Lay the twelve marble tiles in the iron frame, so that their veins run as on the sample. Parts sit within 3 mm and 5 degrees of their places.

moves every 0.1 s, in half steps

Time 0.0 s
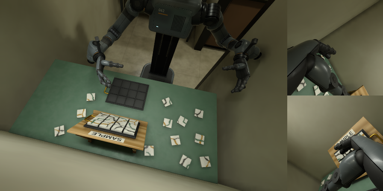C565 R472644345590502457457498410096t517487622i529606624m506607625r482607621e455684466 L613631336415502448449476583096t517513622i529394624m506393625r482393621e660677451

hold
R500496500 L500496500
R500486500e500486500 L500486500e500486500
R500474500e500472500 L500474500e499472503
R500462500e500462500 L500462500e499462503
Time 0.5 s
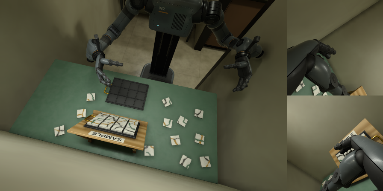C565 R472640345590502457457498410096t517487622i529606624m506607625r482607621e455680465 L613627335415502448449476583096t517513622i529394624m506393625r482393621e660674450

R501454502e497458499 L501454502e501458497
R500448500e496456499 L500450500e504456494
R500454500e497458499 L500454500e503458497
R500460500e500460500 L500458500e500460500
R500462500e501460502 L500460500e500460500
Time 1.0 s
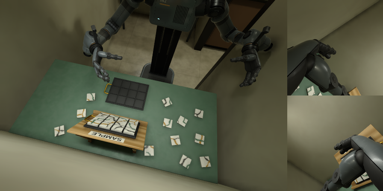C565 R472627345590502457457498410096t517487622i529606624m506607625r482607621e454669465 L613614336415502448449476583096t517513622i529394624m506393625r482393621e661663450

R500460500e500460500 L500460500e500460500
R498460501e500460500 L500458500e500460500
R500458500e500460500 L500458500e500460500
R500460500e500460500 L500460500e498460501
R500460500e500460500 L500460500e499460503
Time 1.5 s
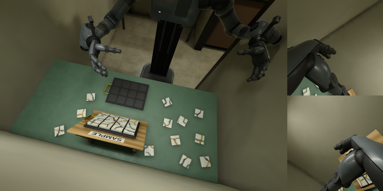C565 R472616345590502457457498410096t517487622i529606624m506607625r482607621e454658465 L613603335415502448449476583096t517513622i529394624m506393625r482393621e661651449

R500460500e503460501 L500460500e499460503
R500460500e503460501 L500460500e499458503
R500460500e501458502 L500462500e499458503
R500466500e503462503 L500468500e496462508
R501480502e505474502 L501478502e496472508
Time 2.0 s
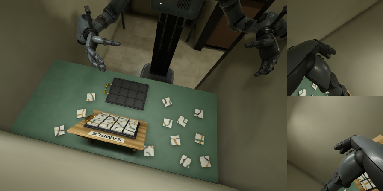C565 R472606345590502457457498410096t517487622i529606624m506607625r482607621e454647465 L613593335415502448449476583096t517513622i529394624m506393625r482393621e661640450

hold
R500498500
L499500498
hold
hold
B500500499
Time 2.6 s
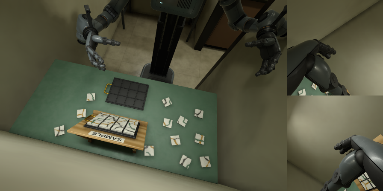C565 R472606345590502457457498410096t517487622i529606624m506607625r482607621e455645466 L613593335415502448449476583096t517513622i529394624m506393625r482393621e660639451

B500500492
B500500480
R496500501 B500500464
L496498500 B500500451
L494498500 B500500441
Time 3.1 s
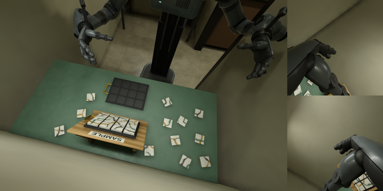C565 R461605354586502449449498414096t517487622i529606624m506607625r482607621e454645475 L600593331410502456457476587096t517513622i529394623m506393625r482393621e658639441

R496500502 B500500434
L498500501 B500500429
R501498502 B500500426
B500500425
B500500426
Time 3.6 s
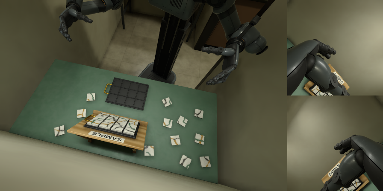C565 R432605384570502428428498430096t517487622i529606624m506607625r482607621e458645503 L560593325402502481481476595096t517513622i529394623m506393625r482393621e645639416

R498500501 B500500431
B500500439
B500500449
R504498498 B500500460
B500500473
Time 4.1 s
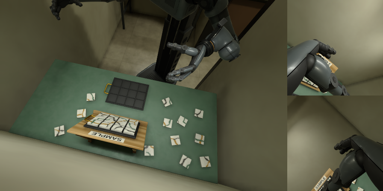C565 R415605414552502415415498448096t517487622i529606623m506607625r482607621e466645524 L527593329400502503502476597096t517513622i529394623m506393625r482393621e630639399

R502500497 L504500498 B500500486
R501500496 L506500499 B504500499
L504500498 B516500507
B531500514
B544501518
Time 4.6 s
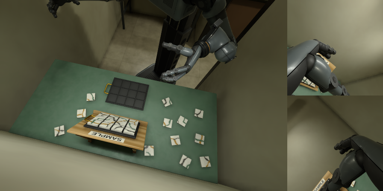C565 R411604412552502414414497448096t517487622i529606624m506607625r482607621e462645520 L523592326400501504503476597096t517513622i529394623m506393625r482393621e625639394

B553501521
L493504492 B557501521
R500500497 B556501520
R506496502 B548501519
L505498504 B537501514
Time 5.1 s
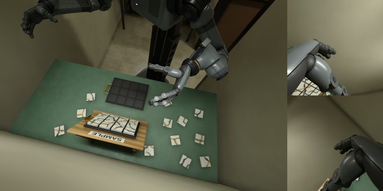C565 R393606379558502419419498442096t517487622i529606623m506607625r482607621e437645493 L512593302400502496496476597096t517513622i529394623m506393625r482393621e610639381

L505496507 B523500508
B509500503
B500500509
B498500523
L506498503 B499500539
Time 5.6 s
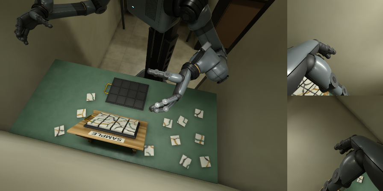C565 R393605371562502421421498438096t517487622i529606623m506607625r482607621e431645485 L514592299400502492492476597096t517513622i529394623m506393625r482393621e608639380

R501502493 L504504493 B500500553
R500502489 B501500562
B501500569
L503498503 B500500572
B499500574
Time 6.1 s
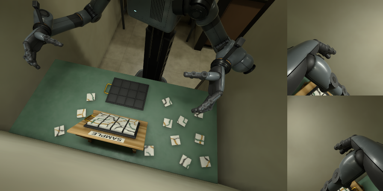C565 R415606340578502438438498422096t517487622i529606623m506607625r482607621e425645462 L549593299405502469470476592096t517513622i529394623m506393625r482393621e622639400

B500500572
B500500568
B500500560
B500500549
R499500503 B500500536
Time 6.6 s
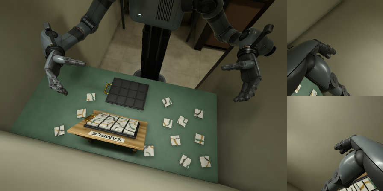C565 R444605316591502458458498409096t517487622i529606623m506607625r482607621e424645436 L585593308415502447448476582096t517513622i529394623m506393625r482393621e630639424

R497500503 L496498501 B500500521
B500500508
R494500502
L496500499
hold
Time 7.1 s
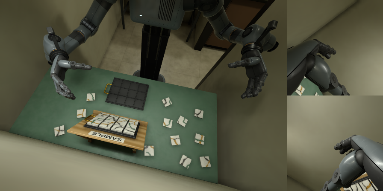C565 R448605313592502462462498408096t517487622i529606623m506607625r482607621e425645433 L589593311417502444445476580096t517513622i529394623m506393625r482393621e631639428

hold
hold
hold
hold
hold
Rm500492500r500498500
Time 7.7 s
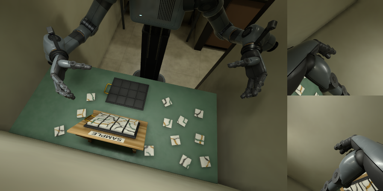C565 R448605314592502462462498408096t517487622i529606623m506607625r482607621e425645433 L589593311417502444445476580096t517513622i529394623m506393625r482393621e631639428

Rm500470495r502475501
Rm500447475r505446485
Ri500499500m500448455r504441460
Rm500470458r502462447
Rm500490475r501486465
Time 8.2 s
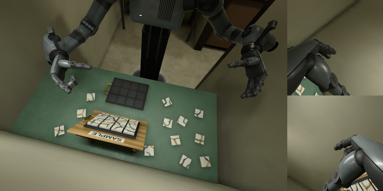C565 R448605314592502462462498408071t517487622i529605624m506545580r487541576e425645433 L589593311417502444445476580096t517513622i529394623m506393625r482393621e631639428

Rm500499492
Rm500499497r500500495
R498498499501500498500t500503501i499492501m500500499
R492488494504502484500t500508502i499486502
R482478489507504467500t500511502i499485501r500500499
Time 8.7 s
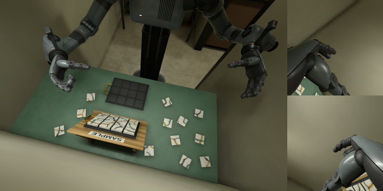C565 R447603313592495461461503408060t517492623i528594625m506544575r487540567e425645432 L589593311417502444445476580096t517513622i529394623m506393625r482393621e631639428

R468470483514506448500t500510501i499494500
R458464477516506435500t500511500i500496500
R448464474518506426500t500502500i500496500r500500499
R442468473518504421500t500514501i498481499m500500498r500500497
R438476475518504420500t500502500i500498500m500499500r500500499
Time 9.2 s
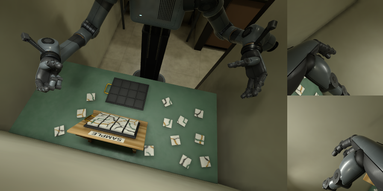C565 R433593306571448452472541413038t517507625i526579625m506544574r487540565e427646428 L589593311417502444445476580096t517513622i529394623m506393625r482393621e631639428

R436482475518504420500t500501499m500500501r500500501
R432490476516502420500t500498499m500500501
R430496477515502418500
R430504477513502419500
R430512477513502419500
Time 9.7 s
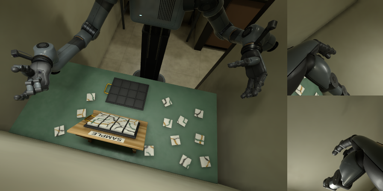C565 R412591299517421441511561421042t517506624i527586625m506544575r487540567e428646425 L589593311417502444445476580096t517513622i529394623m506393625r482393621e631639428

R431522479513500419500
R432530481511500419500
R435538484509502418500
R439544485509502418500
R444550486507502419500
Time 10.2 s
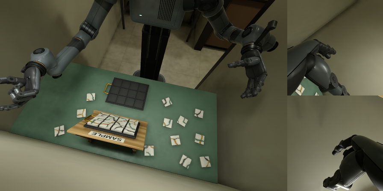C565 R393601293460437434553543427042t517506624i527586625m506544575r487540567e427644423 L589593311417502444445476580096t517513622i529394623m506393625r482393621e631639428

R444556487507504419500
R448564488507504419500
R453570491505506419500
R462574492503506418500
R467576495503508418500
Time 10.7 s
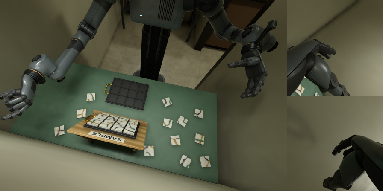C565 R379622291425487435566498425042t517506624i527586625m506544575r487540567e425643422 L589593311417502444445476580096t517513622i529394623m506393625r482393621e631639428

R472578498501510420500
R477580499501512420500
R485582498501514418500
R488580502499516421500
R495584504499518421500
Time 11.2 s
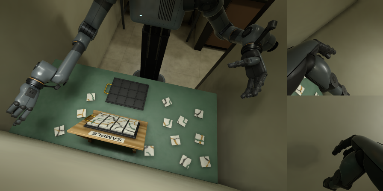C565 R374646291430545445537457418042t517506624i527586625m506544575r487540567e426643420 L589593311417502444445476580096t517513622i529394623m506393625r482393621e631639428

R499584504499520421500
R502582506497522421500
R506582507498526423500
R511580507498528423500
R515578508499530425500
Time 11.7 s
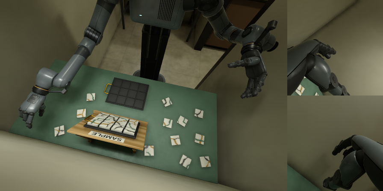C565 R377670293468584456480448417042t517506624i527586625m506544575r487540567e434646415 L589593311417502444445476580096t517513622i529394623m506393625r482393621e631639428

R517572507499532427500
R518564503499536427500
R517554501500538429500
R516544499498540432500
R510534497496540439500
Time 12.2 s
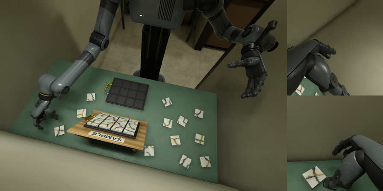C565 R383686294513589457427480435042t517506624i527586625m506544575r487540567e444646405 L589593311417502444445476580096t517513622i529394623m506393625r482393621e631639428

R505524496497538447500
R504516499498532457500
R500512500499526467500
R498508501499518477500
R498502499498510486500
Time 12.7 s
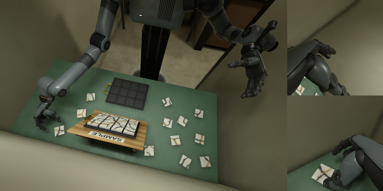C565 R384689293531581450411506455042t517506624i527586625m506544575r487540567e447643398 L589593311417502444445476580096t517513622i529394623m506393625r482393621e631639428

R498500501
hold
hold
R503504497
R515528487
R524550476500498500500
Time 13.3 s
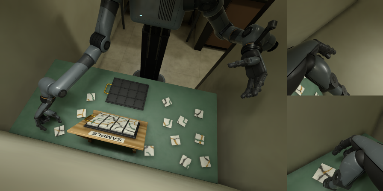C565 R385692292531580450411507456042t517506624i527586625m506544575r487540567e447642397 L589593311417502444445476580096t517513622i529394623m506393625r482393621e631639428

R524556474
R516548483
R508534493
R502520499
R500508500
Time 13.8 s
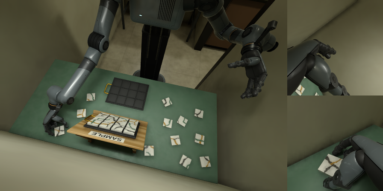C565 R389703288532580450411507455042t517506624i527586625m506544575r487540567e446638393 L589593311417502444445476580096t517513622i529394623m506393625r482393621e631639428

hold
hold
R500502500
R500504500
R500504500
hold
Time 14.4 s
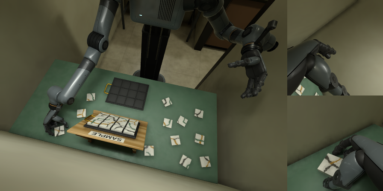C565 R389703288532580450411507455042t517506624i527586625m506544575r487540567e446637392 L589593311417502444445476580096t517513622i529394623m506393625r482393621e631639428

Rt499500500
hold
Rt499503500i500498500
Rt499509500i499492500
R500502500t499511500i499490500
Ri499495500
Rt500501500i500497500
Rt500507500i500492499m500500497r500500497
Rt500513499i499486498
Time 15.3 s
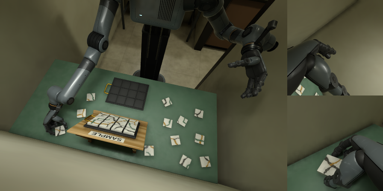C565 R389703288532580450411507455033t518511624i526578625m506544574r487540566e446637392 L589593311417502444445476580096t517513622i529394623m506393625r482393621e631639428

Rm500500497r500500497
Rt500518497i499485497m500500497r500500497
R500500500i499485497m500500497r500500497
R500488500i499484497m500500497r500500497
R498474501m500500497r500500497
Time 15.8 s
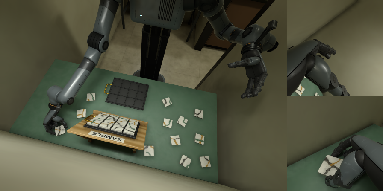C565 R389702288532580450411508455030t515513623i526577625m506544569r487540561e446638393 L589593311417502444445476580096t517513622i529394623m506393625r482393621e631639428

R501470502500502500500t504517498m500500497
R504476505500506500500m500500497r500501497
R509480510500516500500
R515482514500528500500m500500497
R521488521500544500500m500501498r500501499
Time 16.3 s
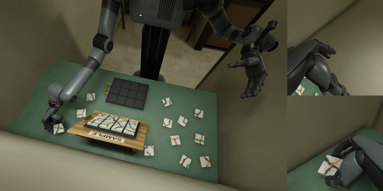C565 R391696290526581447406508466030t516513623i526577625m506544565r487541557e453643396 L589593311417502444445476580096t517513622i529394623m506393625r482393621e631639428

R527496527500554500500
R531500528500556500500e553520516
R530500522501554502500e528516517
R522500518501546502500e512510511
R517500514498534501500e502504508
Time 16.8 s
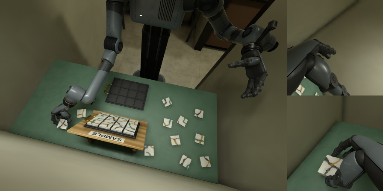C565 R397695296498581441401507514031t516513623i526577625m506545564r487542557e464648400 L589593311417502444445476580096t517513622i529394623m506393625r482393621e631639428

R511502509500520500500e497502505
R506504505500510500500e494500502
R502510501500504500500e490500501
R500518500t504513499i499487498r500501500e486500502
R498514501t501504500i499496500r500501500e489502503
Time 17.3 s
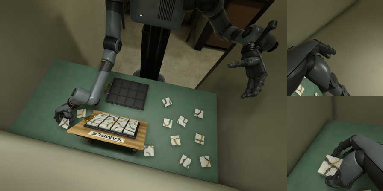C565 R398698297491581441403507524031t516513623i526577625m506545564r486542557e462649401 L589593311417502444445476580096t517513622i529394623m506393625r482393621e631639428

R500506500t500499500i500501500r500499500e490502503
Rt499499500i500501500r500499500
Rt500498500i500501500
Rt500498500i500502500
Rt501495500i501506500m500499505r500499504
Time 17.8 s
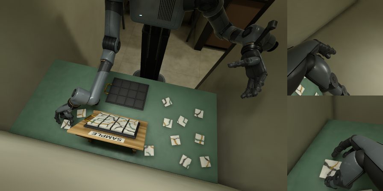C565 R398698297492581441403507524035t516511623i526579625m506545564r487542557e461649401 L589593311417502444445476580096t517513622i529394623m506393625r482393621e631639428

Rt501497500m500498507r500498506
Rm500499508r500498506
R500498500t500499500i500503500m500500506r500500506
R500484500t500498500m500501504e493502504
R498472501t500499500e486504510
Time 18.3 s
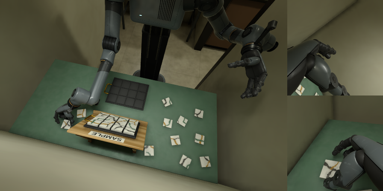C565 R398697297492581441403507524041t517507623i527586625m506543573r487540565e460649402 L589593311417502444445476580096t517513622i529394623m506393625r482393621e631639428

R497480503500494500500r500500501e483506513
R494492502500484500500m500500501e481508520
R490494501500464500500e459512537
R485494500500446500500e440512551
R484494503502434499500e442506544
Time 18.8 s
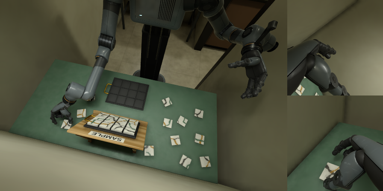C565 R397694297506581441400507499042t517506623i527586625m506544575r487540566e451651410 L590593310417502444445476580096t517513622i529394623m506393625r482393621e631639428

R482492501500428500500
R483490499498428499500
R484490496499430498500
R486490496500434500500
R486492496500438500500
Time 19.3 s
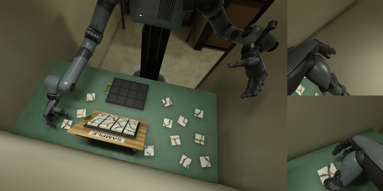C565 R394693298540581457421507440042t517506623i527586625m506544575r487540566e432645415 L589593311417502444445476580096t517513622i529394623m506393625r482393621e631639428

R489494497500446500500
R491492497500454500500
R493492496500466500500
R495494497499476498500
R498496499499484498500
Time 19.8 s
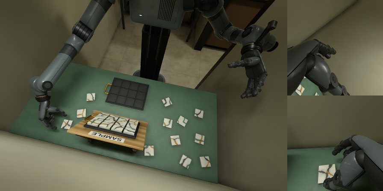C565 R392692298554580475449508414042t517506623i527586625m506544575r487540566e424633405 L589593311417502444445476580096t517513622i529394623m506393625r482393621e631639428

R498496501500490500500
hold
R500500500
hold
hold
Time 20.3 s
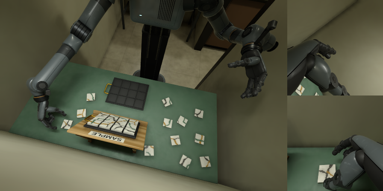C565 R392691298555581477453507412042t517506623i527586625m506544575r487540566e424631403 L589593311417502444445476580096t517513622i529394623m506393625r482393621e631639428

R499510498500492500500
R511522495502484499500
R517522495501482498500e511426426
R502510501498488501500e506426438
Re503458468
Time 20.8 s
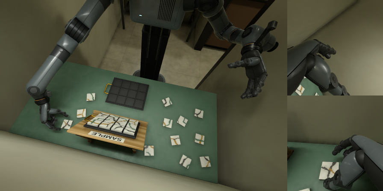C565 R393695297557580483463507408042t517506623i527586625m506544575r487540566e426618390 L589593310417502444445476580096t517513622i529394623m506393625r482393621e631639428

R493496504501500502500
hold
hold
hold
hold
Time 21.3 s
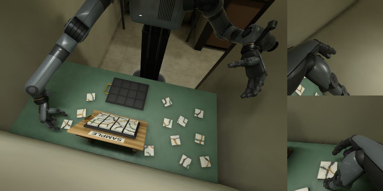C565 R393694298557581483462507408042t517506623i527586625m506544575r487540566e426617389 L589593310417502444445476580096t517513622i529394623m506393625r482393621e631639428

hold
R491506498501508504500e478538546
R498514501502512508500e466566583
R510520505502514508500e477558576
R511518503502512506500e496534541
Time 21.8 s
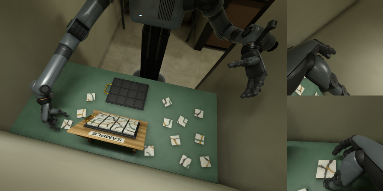C565 R393698298551584480454507411042t517506623i527586625m506544575r487540566e422626401 L589592311417502444445476580096t517513622i529394623m506393625r482393621e631639428

R515522495e509516508
R517524493e514506490
R511522495t501505500i500496500m500500499r500500499
R505516496t500501500i500499500m500500501r500500501
R502512499t500506500i499494500m500500501
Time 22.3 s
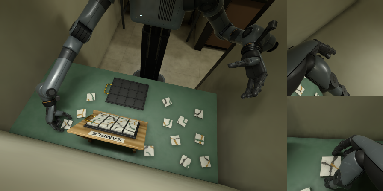C565 R396703297551584480453507412038t517509623i527584625m506544575r487540566e425628399 L589593310417502444445476580096t517513622i529394623m506393625r482393621e631639428

R501506502t500503500i500496500m500500501r500500501
Rt500503500
Rt500503500i500501500m500500499
Rt500503500
Rt500504500
hold
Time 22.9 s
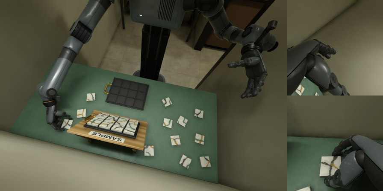C565 R396703297551584480453507412034t517512623i527582625m506544575r487540567e425628399 L589593311417502444445476580096t517513622i529394623m506393625r482393621e631639428

Rt499504500
Rt499504500
Rt500504500i500496500r500500499
Rt500510499i499490499m500500497r500500497
Rt501515498i499484498
Rt500516498m500500497r500500497
